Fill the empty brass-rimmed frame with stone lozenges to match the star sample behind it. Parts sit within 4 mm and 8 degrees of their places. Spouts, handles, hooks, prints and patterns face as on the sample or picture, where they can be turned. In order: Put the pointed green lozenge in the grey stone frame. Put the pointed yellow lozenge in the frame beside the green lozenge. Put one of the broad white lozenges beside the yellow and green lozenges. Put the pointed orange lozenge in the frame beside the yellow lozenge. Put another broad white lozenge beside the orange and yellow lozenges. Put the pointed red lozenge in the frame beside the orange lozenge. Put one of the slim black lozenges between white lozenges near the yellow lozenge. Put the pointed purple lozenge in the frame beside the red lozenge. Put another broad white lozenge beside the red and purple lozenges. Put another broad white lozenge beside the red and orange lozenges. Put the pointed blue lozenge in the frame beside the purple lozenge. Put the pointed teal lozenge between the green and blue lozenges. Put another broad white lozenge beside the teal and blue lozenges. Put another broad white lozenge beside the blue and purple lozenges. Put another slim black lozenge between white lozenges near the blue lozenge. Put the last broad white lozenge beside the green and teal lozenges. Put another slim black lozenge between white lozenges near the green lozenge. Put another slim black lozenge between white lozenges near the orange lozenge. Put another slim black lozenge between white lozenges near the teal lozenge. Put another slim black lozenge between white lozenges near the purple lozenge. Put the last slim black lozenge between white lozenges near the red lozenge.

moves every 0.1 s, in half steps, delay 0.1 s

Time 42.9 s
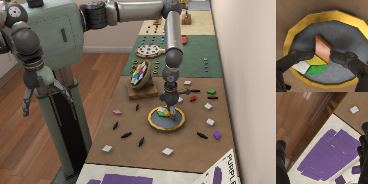C535 R411631426500600500586500551126t500425645i523574647m500574647r477574647e340539412 L523705494499600507512507401025t500523629i523400631m500480630r477402633e529598552

L508478527503482500500t500506500m500493500r500496496
L518482552503474500500
L531488577503470500500
L538494595503468500500
L540498601503468500500
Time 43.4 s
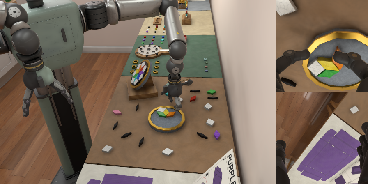C535 R411631426500600500586500551126t500425645i523574647m500574647r477574647e340539412 L528701507497600508532509406037t500528629i523398629m500473631r477402633e526597564

L540498601501470502500r500496496
L540498601501470502500
L540498601503468500500r500494494
L540498601503468500500e466504553
L540498601503468500500e468506549
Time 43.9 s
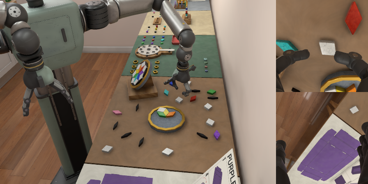C535 R411631426500600500586500551126t500425645i523574647m500574647r477574647e340539411 L540701535493599509558511419038t500529629i523398629m500473631r477402633e517596585

L540498601503468500500r500496496e473502540
L539500600504468502500e477500529
L538506595503470503500e482496519
L531514580501470502500e493488508
L521522558503470500500e505494496
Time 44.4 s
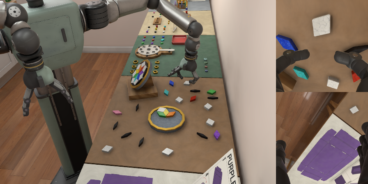C535 R411631427500600500586500551126t500425645i523574647m500574647r477574647e340539411 L550703561488599508579514441038t500529629i523398629m500473631r477401633e509596595

L513518533503476500500r500496496
L506508513500488500500
hold
hold
Lr500496496
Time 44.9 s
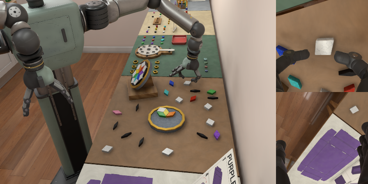C535 R411631426500600500586500551126t500425645i523574647m500574647r477574647e340539411 L553706568487599507587515452038t500529629i523398629m500473631r477402633e510596595

L496504498500502500500m500501500
L495516497500506500500t500497499i500502502m500504499r500497497
L496524498500506500500t500498500i500499500m500501500r500495496
L496522498502504499500m500502500
L496514498t500498499i500502502m500504499r500498498
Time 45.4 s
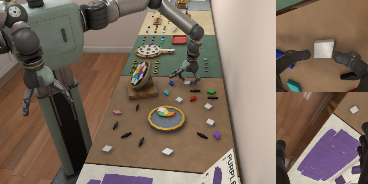C535 R411631426500600500586500551126t500425645i523574647m500574647r477574647e340539412 L553710567487599508585515450035t500527629i523398630m500475630r477401633e511596594

L497506500t500501500i500500499m500501500r500497497
Lt500499500i500499499r500497497
Lt500500501m500498501r500496496
L497498500t500499500m500501500
Lt500495500m500505500
Lm500505500
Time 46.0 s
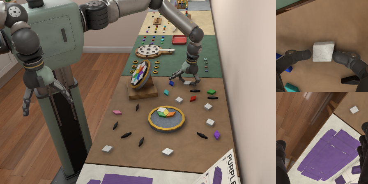C535 R411631426500600500586500551126t500425645i523574647m500574647r477574647e340539412 L553712567488599508585515449032t500526629i523399631m500476630r477401633e512596592

Lt500495500m500505500
Lt500501500m500501500
Lt500499499i500501500m500504498r500498498
L497494500499502498500i500503503r500501501
L497476500499508498500t500497498i500504503m500505498r500502502
L493454495499514498500i500503502r500502502
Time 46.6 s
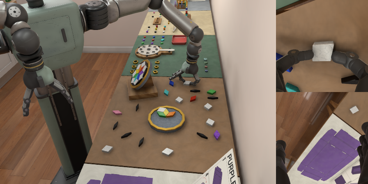C535 R411631426500600500586500551126t500425645i523574647m500574647r477574647e340539412 L553712567488599508585515449027t500524629i523402633m500479630r477403634e511596593

L483440473497522497500i500503502
L472438446497528497500t500498499i500505504r500502502
L462458423497532497500i500506504
L456482407497532497500i500504503
L454496401495532497500i500501500
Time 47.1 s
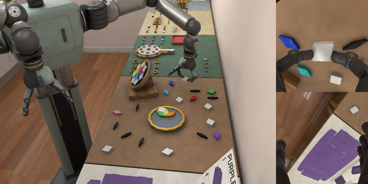C535 R411631427500600500586500551126t500425645i523574647m500574647r477574647e340539412 L548699556492599508572511431027t500524629i523408638m500479631r477406637e508594597

L454500401495532497500i500501500r500501500
L451500404496532498500
L452498405496530498500i500504502r500502501
L454498404493530498500r500505503
L454498404493532498500
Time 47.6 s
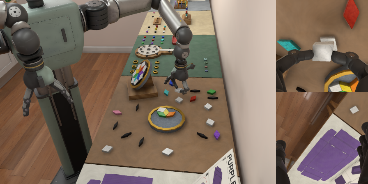C535 R411631426500600500586500551126t500425645i523574647m500574647r477574647e340539412 L536699529497600506548507413027t500524629i523411639m500479631r477408637e516595586

L453502407496532498500
L457506411496532498500
L466512432494532499500
L475516453494530499500
L485512478494518499500
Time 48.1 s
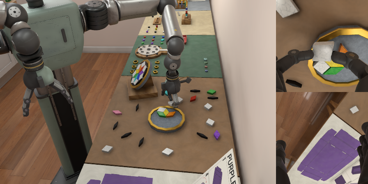C535 R411631426500600500586500551126t500425645i523574647m500574647r477574647e340539412 L525701505500600502520502402027t500524629i523414641m500479631r477412640e524598570

L493504495497506500500
hold
hold
hold
L500498500
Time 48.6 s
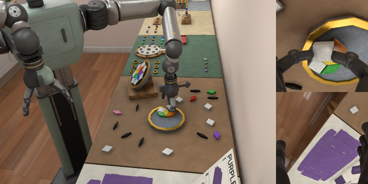C535 R411631427500600500586500551126t500425645i523574647m500574647r477574647e340539412 L524702502500600500512500401027t500524629i523414641m500479631r477412640e525599568

L500500500
L498504501
L498506501
L498506501
L497506500
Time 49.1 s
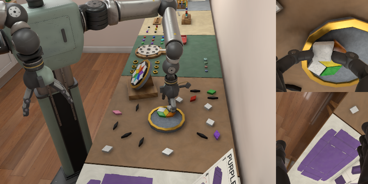C535 R411631426500600500586500551126t500425645i523574647m500574647r477574647e340539412 L524704502500600500512500401027t500524629i523414641m500479631r477412640e525599568

L496506498
L496504498
L496504501
hold
L498500501
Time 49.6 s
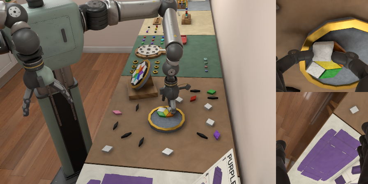C535 R411631426500600500586500551126t500425645i523574647m500574647r477574647e340539412 L524706502500600500512500401027t500524629i523414641m500479631r477412640e525600567

hold
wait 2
Lt500499500m500503499
Lt500501500m500501500
Lm500499500
hold
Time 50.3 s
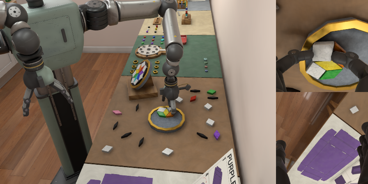C535 R411631426500600500586500551126t500425645i523574647m500574647r477574647e340539412 L524706502500600500512500401027t500524629i523414641m500479631r477412640e525600567

Lt500501500m500498500
Li500493496m500497500r500494496
Li500490493r500490493
Li500489492r500489492
L497494500i500490493r500491493
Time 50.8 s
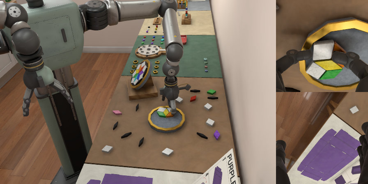C535 R411631426500600500586500551126t500425645i523574647m500574647r477574647e340539412 L524706502500600500512500401031t500525629i523409638m500477631r477408637e525600567

L496486501r500494495
L503480507502496499500i500496497r500496497
L518478519503492500500
L538482534503488500500i500499499r500499499
L557488552503486500500
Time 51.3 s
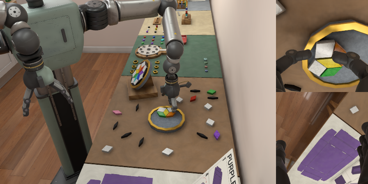C535 R411631426500600500586500551126t500425645i523574647m500574647r477574647e340539412 L526703504500600501515501401032t500525629i523399630m500476631r477398629e525599569

L570494565503484500500
L576498570504484502500
L576500570506484501500
L573504565504486499500
L559512555504486499500
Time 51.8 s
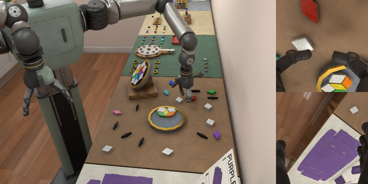C535 R411631427500600500586500551126t500425645i523574647m500574647r477574647e340539412 L545702520498600504529504404032t500525629i523398629m500476631r477398629e521597577

L541522539503484500500
L523520522503488500500
L508508509
hold
hold
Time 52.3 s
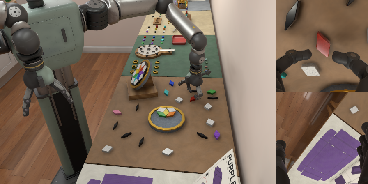C535 R411631426500600500586500551126t500425645i523574647m500574647r477574647e340539412 L555706529497600507539507408032t500525629i523398629m500476631r477398629e521597577

hold
hold
L498510501m500501499
L498522501500502500500t500497499i500503502m500504498r500503503
L497524500t500499500i500500499m500501500r500499500
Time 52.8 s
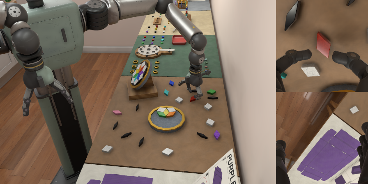C535 R411631426500600500586500551126t500425645i523574647m500574647r477574647e340539412 L555707530498600507539507408032t500525629i523398629m500476631r477398629e521597577

L497518500t500499500i500499500m500501500r500500501
L496512501t500498500i500502502m500503500r500503503
Lt500501500i500499499m500500501r500500499
L498500501t500498499i500501501m500503499r500501500
Lt500499500i500498498m500501500r500498498
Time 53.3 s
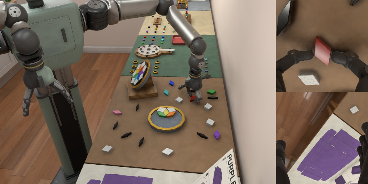C535 R411631426500600500586500551126t500425645i523574647m500574647r477574647e340539412 L555712529497600507538507408027t500524629i523400631m500479630r477400631e522599575

Lt500495500m500504500
Lt500496501m500504501
Lt500496501m500504501
Lt500501500m500501500
Lt500499499i500502502m500504498r500504503
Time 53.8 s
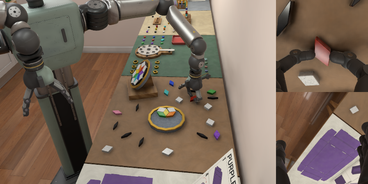C535 R411631426500600500586500551126t500425645i523574647m500574647r477574647e340539412 L555712530497600507538507408021t500521629i523398629m500482631r477398629e522599575

L497496500500502500500t500499498i500504504r500506505
L497482500500508500500t500497499i500505504m500505498r500506505
L496464498500516500500t500497499i500506505r500506504
L490450490500526500500i500506505r500506505
L481446479500532500500t500497499i500506505r500506504
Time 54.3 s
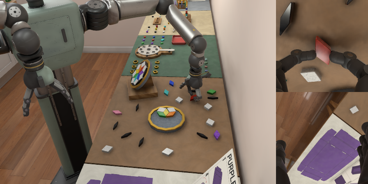C535 R411631426500600500586500551126t500425645i523574647m500574647r477574647e340539412 L555708529498600507532507406020t500521629i523403633m500483630r477404634e522598576

L470454463500536500500i500507505r500505504
L462468449500536500500i500504503r500505503
L455484441500536500500
L454494439500536500500i500501501r500503502
L452498441500536500500
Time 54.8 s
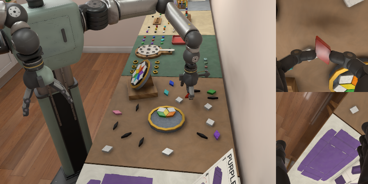C535 R411631426500600500586500551126t500425645i523574647m500574647r477574647e340539412 L548699518500600507500507400020t500521629i523409639m500483630r477412640e522597575

L454498442500534500500i500499499
L452498441500536500500i500497498
L452498441500536500500
L452500441500536500500i500500499
L455502441500536500500t500497498i500499499e513506443
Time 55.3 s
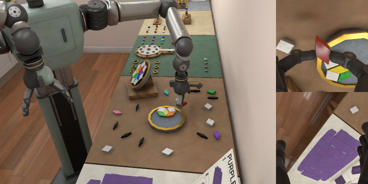C535 R411631426500600500586500551126t500425645i523574647m500574647r477574647e340539412 L535699502502600507467507406020t500521629i523407637m500483630r477413641e526600563

L460504447500534500500i500500499
L465506456500534500500i500504502
L471512467500536500500
L480514478499534498500
L490510490499520498500
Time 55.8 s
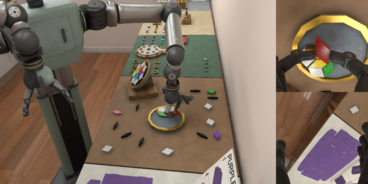C535 R411631426500600500586500551126t500425645i523574647m500574647r477574647e340539412 L526701489504600506437508422020t500520629i523411639m500483631r477413641e529602551

hold
L498498501498500501500
hold
L497496500500500500500
hold
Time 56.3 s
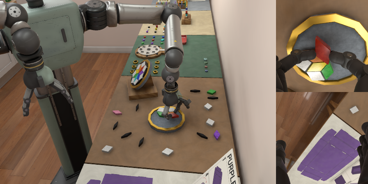C535 R411631427500600500586500551126t500425645i523574647m500574647r477574647e340539412 L525702487505600505431507428020t500520629i523412640m500483631r477413641e529603550

L497498500
L497500503
L497502503
L497506503
L498508501
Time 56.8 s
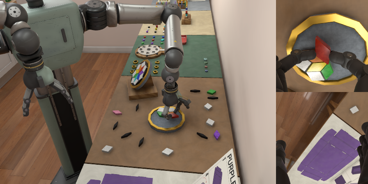C535 R411631426500600500586500551126t500425645i523574647m500574647r477574647e340539412 L525703487505600505430507428020t500520629i523412640m500483631r477413641e529603550

L496506501
L491504502
L493504503
L496504501
L498506501
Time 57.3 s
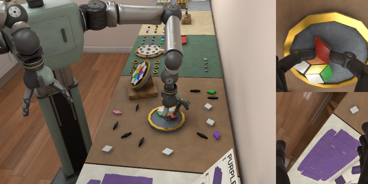C535 R411631426500600500586500551126t500425645i523574647m500574647r477574647e340539412 L524705487505600505430507428020t500520629i523412640m500483631r477413641e529604550

L498506501
hold
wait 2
Lt500499499m500502499
Lt500499500m500501500
L497498500t500501500m500499500
